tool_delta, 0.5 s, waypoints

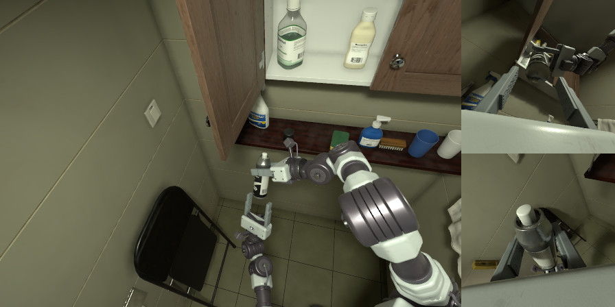R -1 731 466, -79 49 37, 60 47 65, 49. L -4 828 399, 17 -86 48, 78 -18 -59, 72. Camera 2020, -10 80 59, 99 13 0

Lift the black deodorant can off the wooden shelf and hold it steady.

R500500499500500500491 L500501596
